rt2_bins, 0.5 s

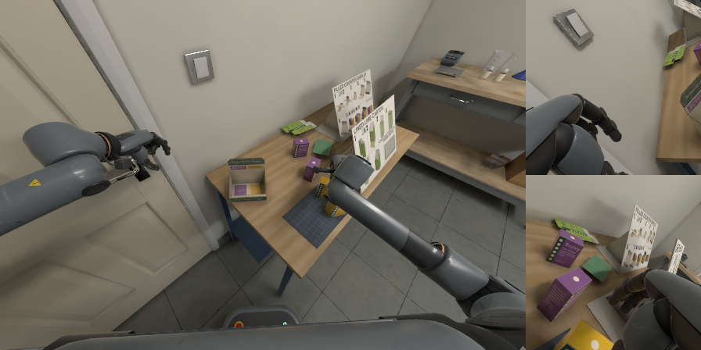R 557 -289 139, 18 -7 -98, 90 -40 19, 72, tips 17 4 124, 28 92 125, 6 92 124, -17 92 121. L 532 291 274, 24 -7 -97, -94 24 -25, 24, tips 17 -19 124, 26 -74 125, 6 -44 75, -13 -41 67. Base. Camera 129 -4 637, 66 -3 -75, -4 -100 0

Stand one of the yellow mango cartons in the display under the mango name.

0 128 125 128 128 128 126 71 128 126 128 128 128 128 128 126 128 128 127 128 128 128 128 128 128 128 192 128 128 128 128 128 128 128 128 128 128 128 128 128 128 128
